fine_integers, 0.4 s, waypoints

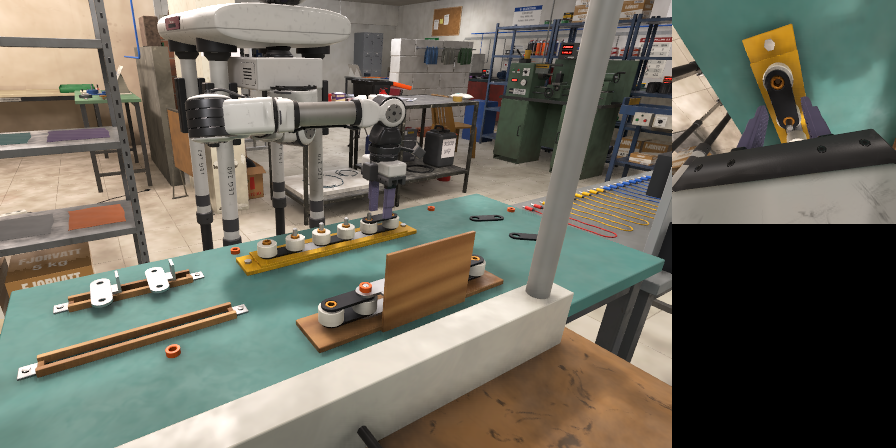R 578 34 67, 0 -1 -100, 99 -12 0, 47. Base. Camera 1245 -577 399, -75 54 -38, 58 81 2
57806,3414,6735,23437,20798,-115,4662,0,0,0

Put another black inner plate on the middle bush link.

58933,7953,10119,24212,19894,-98,4662,-3,8,0
